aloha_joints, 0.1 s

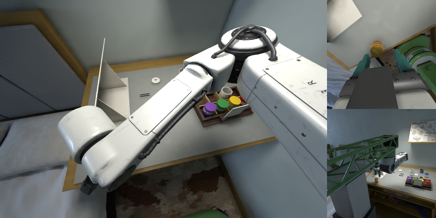R joints 11 85 -103 133 78 -84 143, 603 292 133, 0 0 -100, -33 -94 0, 72. Torso joints 437. Base. Head -12 58. Camera 510 181 544, 52 -11 -85, -21 -98 0
[0.192, 1.490, -1.796, 2.329, 1.358, -1.467, 2.496, 0.77, 0.437, 0.000, 0.000, 0.000, -0.208, 1.012]

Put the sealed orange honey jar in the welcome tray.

[0.127, 1.451, -1.835, 2.278, 1.307, -1.453, 2.512, 0.77, 0.436, 0.000, 0.000, 0.000, -0.209, 1.012]
